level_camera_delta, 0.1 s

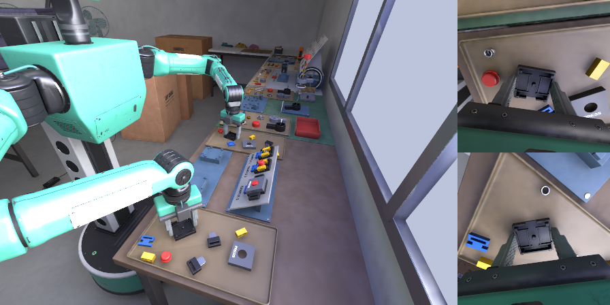R -117 503 356, 0 100 0, 88 0 47, 59. L 30 504 884, 0 100 1, 85 0 -53, 59. Base. Camera 521, 2 57 82, 100 -3 0

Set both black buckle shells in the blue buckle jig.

R500492500500500500490 L500490499500501500490 B500500500
